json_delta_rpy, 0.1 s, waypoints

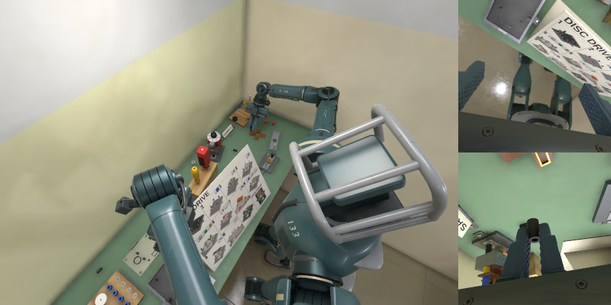R 317 -539 104, 15 47 -87, -96 29 -1, 12. L 393 138 432, 0 0 -100, 0 -100 0, 110. Base. Camera 233 274 958, 15 -58 -80, -97 -23 -1

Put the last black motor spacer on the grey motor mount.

{"right": {"position": {"x": -39.7, "y": 62.2, "z": 23.6}, "rotation": {"roll": 0.0, "pitch": 0.0, "yaw": 26.9}, "grip": 0.00}, "left": {"position": {"x": 0.4, "y": 0.2, "z": 0.3}}, "base": {"forward": -0.3, "left": 0.0, "turn_left": 0.0}}
